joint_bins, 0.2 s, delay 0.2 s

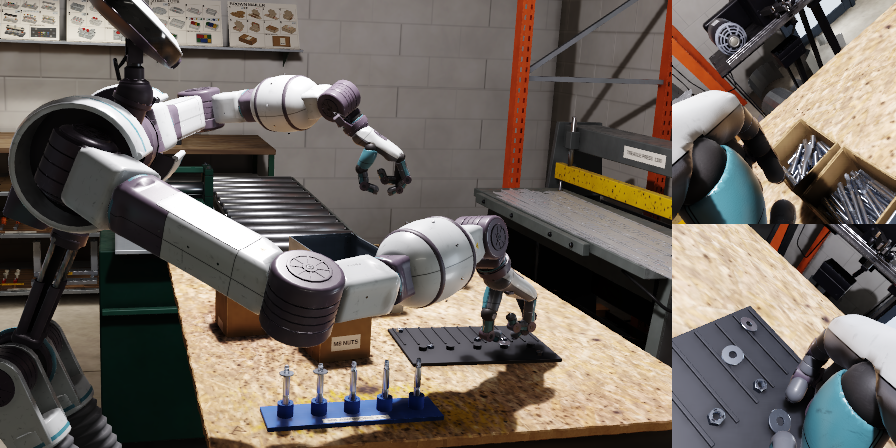R joints 88 32 -70 85 59 -63 20, 846 -52 23, -3 -1 -100, 86 51 -3, 18, tips 24 31 133, 26 85 136, 8 54 93. L joints 128 84 -98 122 73 -68 41, 617 423 222, 0 0 -100, -100 0 0, 8, tips 24 -38 133, 26 -79 136, 9 -54 93. Torso joints 499. Base. Camera 481 -1726 615, 1 98 -21, 100 0 4

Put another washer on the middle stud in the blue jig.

128 128 128 127 128 129 128 38 128 128 128 128 128 128 128 128 128 128 128 128 128 128 128 128 16 128 128 128 128 128 128 128 128 128 128 128 128 128
